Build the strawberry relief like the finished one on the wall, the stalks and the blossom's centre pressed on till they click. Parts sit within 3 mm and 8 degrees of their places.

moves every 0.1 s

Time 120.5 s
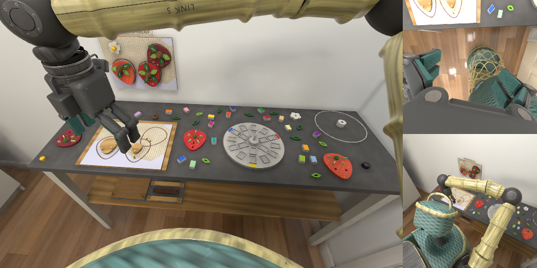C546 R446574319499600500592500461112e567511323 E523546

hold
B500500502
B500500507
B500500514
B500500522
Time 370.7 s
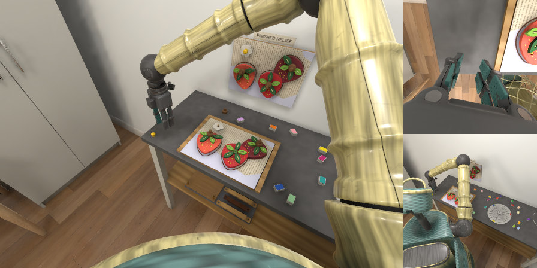C546 R459631394501600500568499426038e556513356 E492546

R452521506e456520510
R465520505e467518508
R480514503e481512505
R491508502e492506502
hold
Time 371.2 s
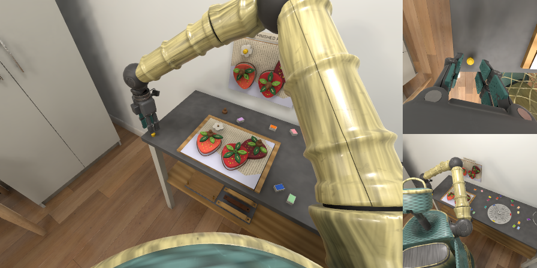C546 R442639396500600500568500426038e540521359 E492546

hold
R500500500
hold
R500500500
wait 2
R500506499
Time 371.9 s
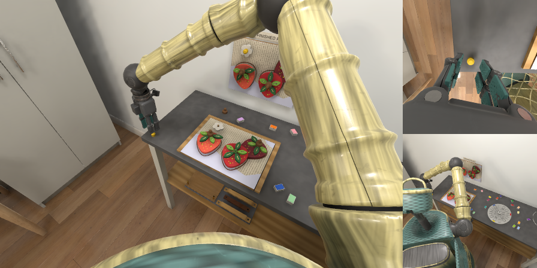C546 R442639396500600500568500426038e540521359 E492546

R501512499
R501517499
R501518499
R500515499
R500510500
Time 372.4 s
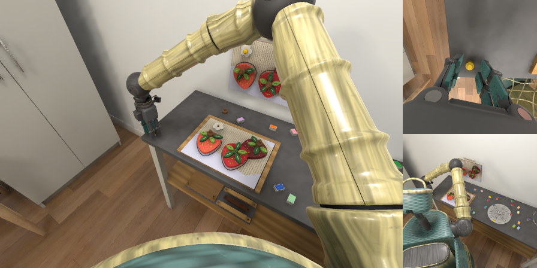C546 R442648396500600500568500426038e538525361 E492546

R500506500
hold
R500501500
R500500500500500500462
hold
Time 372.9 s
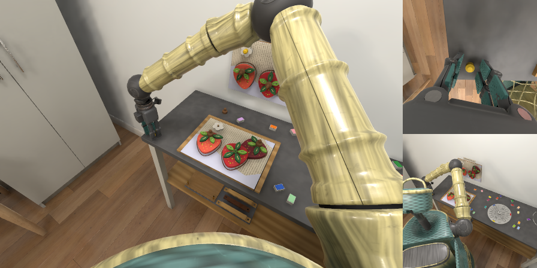C546 R443649396500600500568500426033e538527362 E492546

hold
hold
hold
hold
R500495499
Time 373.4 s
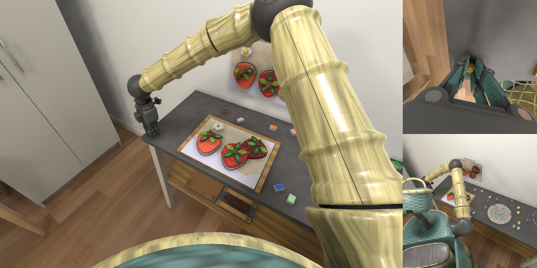C546 R443649396500600500568500426015e538526362 E492546

R500488499
R500479500e503488495
R501474500e505485494
R507476501e511487495
R517483503e518489496
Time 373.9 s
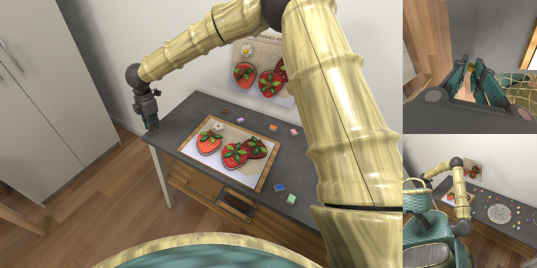C546 R445638396500600500568500426015e542520359 E492546

R533490506e530491497
R548496508e541493497
R558499510e548495497
R562500511e551496495
R563500511e551497493
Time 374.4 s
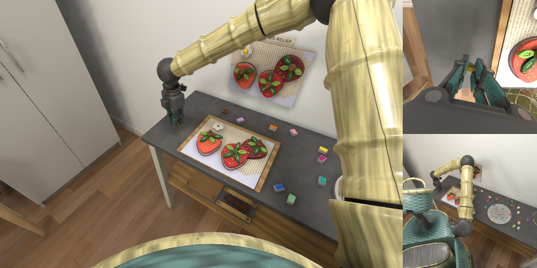C546 R473637401499600500568500426015e564517357 E492546

R562500511e551499491
R563500512e550500489
R563501511e549501487
R561502510e546503487
R556503510e542505487
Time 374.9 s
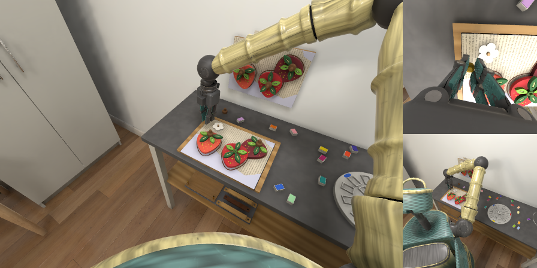C546 R507637407499600500568501426015e591517351 E492546

R546507508e533506490
R534510506e522507494
R520508504e512505497
R509505501e505503499
Re501500500
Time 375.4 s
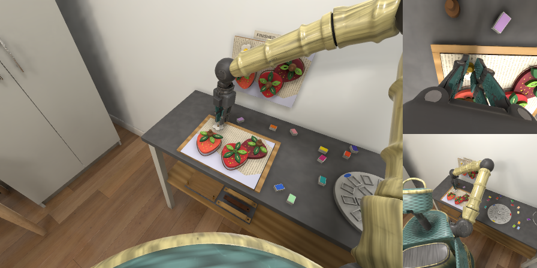C546 R521641409500600500568500426015e603520347 E492546

R500500500
hold
hold
hold
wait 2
R495500496
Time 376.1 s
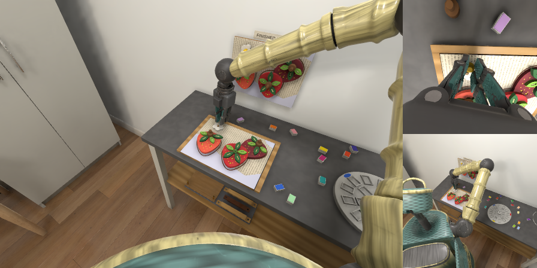C546 R521641409500600500568500426015e603520347 E492546

R491501492
R490501490
R490500491
R494500494
R498501498
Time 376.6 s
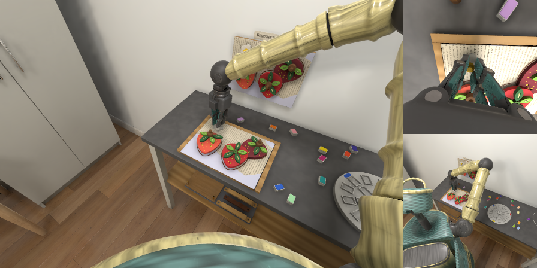C546 R516641405500600500568500426015e601519348 E492546

R500502500
R500503500
R500504500
R500505500
R500505500
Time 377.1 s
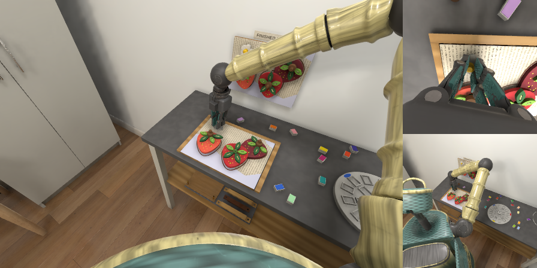C546 R516643405500600500568500426015e600520349 E492546

R499506500
R499507500
R500511499
R500514499
R500517499
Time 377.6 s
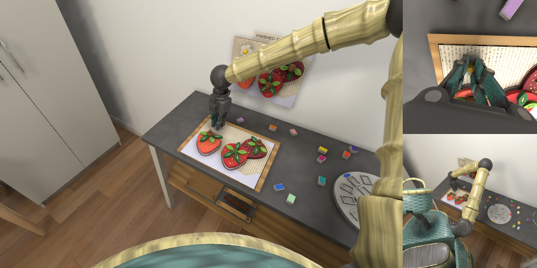C546 R516645406500600501568501426015e600521350 E492546

hold
hold
hold
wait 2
R500508499
R499502499e496497500
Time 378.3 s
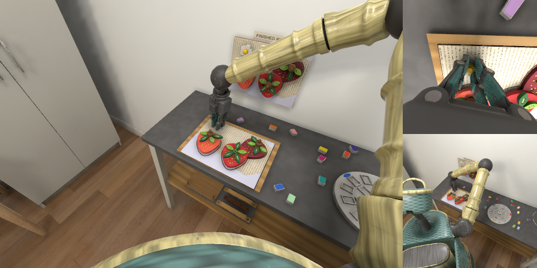C546 R516645406500600500568500426015e600522350 E492546

R499499499
R499498499
hold
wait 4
R500499500
R500500500500500500511
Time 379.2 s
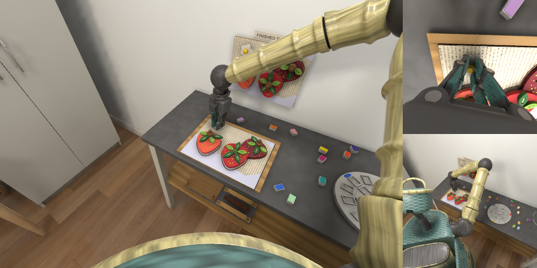C546 R516645405500600500568500426014e600521349 E492546

hold
hold
hold
hold
R500495499
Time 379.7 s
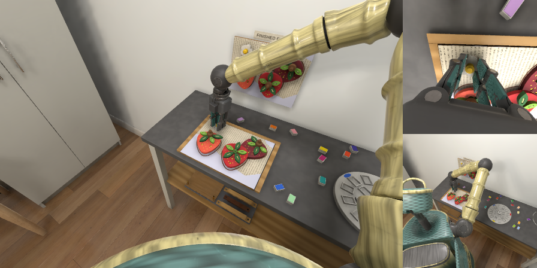C546 R516645405500600500568500426026e600521349 E492546

R500490499
R499484500
R500482501500500500511
R502486506500500499500
R504493514
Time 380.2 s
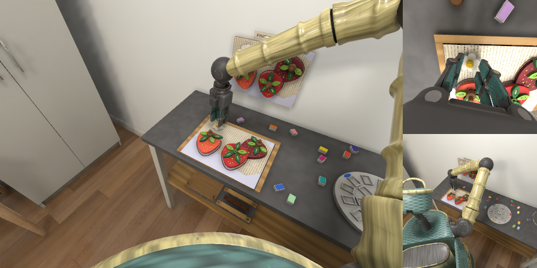C546 R517638407500600500568500426036e601518347 E492546

R508498527501500498500
R512500540502500498500
R514500546503500497500
R515500546503500497500e488508509
R512500538503500497500
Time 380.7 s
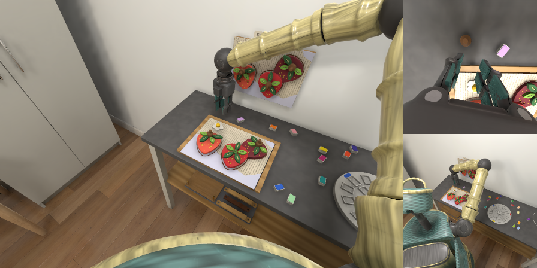C546 R523637427504600503568500426037e597522351 E492546

R509499529
R506499518502500499500
R503500508
R500500503
hold
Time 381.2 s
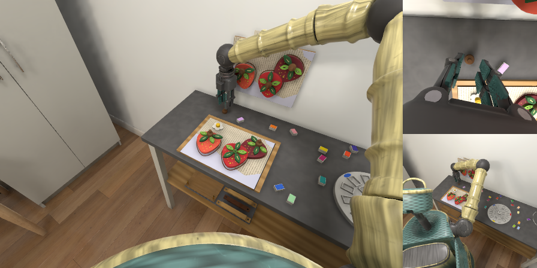C546 R526637436506600505568500426037e595525353 E492546

hold
hold
hold
R500506500
R501512500
R501517501
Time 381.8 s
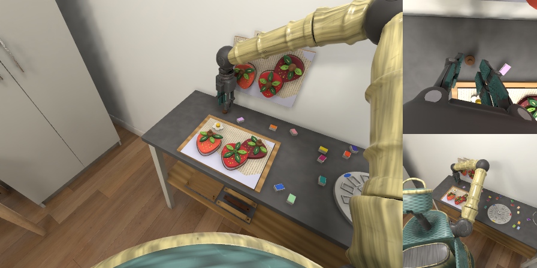C546 R526640436506600506568500426037e595526354 E492546

R501518501
R500515501
R500510501
R500505500
R500503500
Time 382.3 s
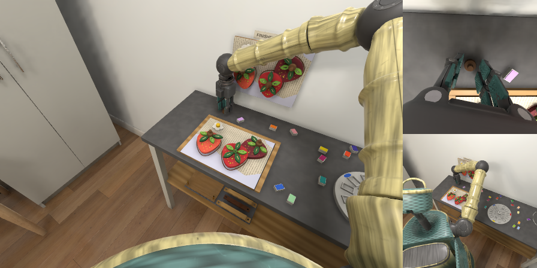C546 R527646437506600506568500426037e594530356 E492546

R500501500
hold
R500500499500500499463
hold
hold
